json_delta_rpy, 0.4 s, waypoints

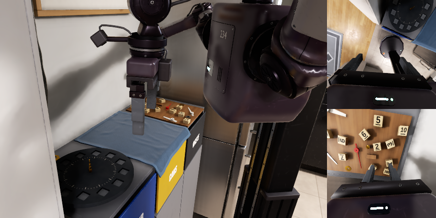R 219 -696 102, 0 1 -100, 93 -38 -1, 40. L 329 158 342, 0 0 -100, -28 -96 0, 110. Base. Camera 365 605 553, -14 -90 -40, -99 14 5

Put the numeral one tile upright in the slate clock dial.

{"right": {"position": {"x": 22.5, "y": -29.5, "z": -42.9}, "rotation": {"roll": -0.5, "pitch": 0.1, "yaw": 5.7}}, "left": {"position": {"x": -0.3, "y": 0.3, "z": 0.0}, "rotation": {"roll": -0.1, "pitch": 0.1, "yaw": 0.0}}, "base": {"forward": 0.0, "left": 0.1, "turn_left": 0.0}}
